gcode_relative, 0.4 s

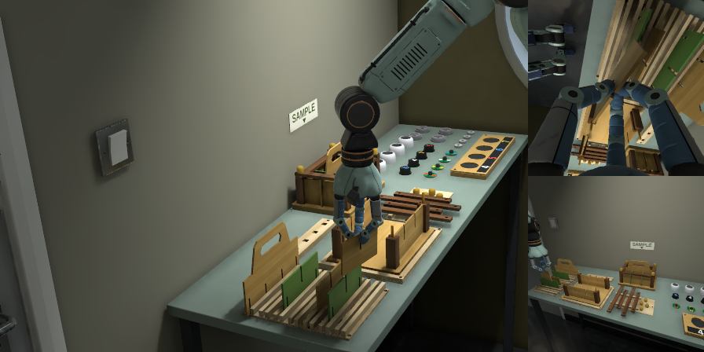R 409 190 156, 2 1 -100, 95 -31 1, 0, tips 0 -10 147, 5 5 146, -6 5 146. Base. Camera 14 1422 772, 40 -85 -35, -91 -40 -8

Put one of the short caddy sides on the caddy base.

G91 G1 X15.1 Y-60.0 Z34.3 A1.7 B-0.7 C-28.5 S5.8
M100 (index) 0.5 -1.1 -0.1
